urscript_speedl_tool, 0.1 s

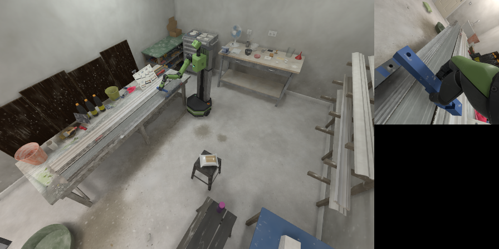R -471 1570 2084, -24 96 15, -50 1 -87, 25, tips 15 26 124, 21 66 125, 5 66 125, -12 65 122. Base. Camera 2388, -3 76 64, 100 4 0

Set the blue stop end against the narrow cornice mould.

speedl(in_tool([0.061, 0.015, 0.110, -0.09, 0.02, -0.05]), a=5)
rq_move(229)
set_thumb([0.000, 0.000, 0.000])
set_index([0.000, 0.000, 0.000])
set_middle([0.000, 0.000, 0.000])
set_ring([0.000, 0.000, 0.000])
set_base([0.000, 0.000, 0.00])
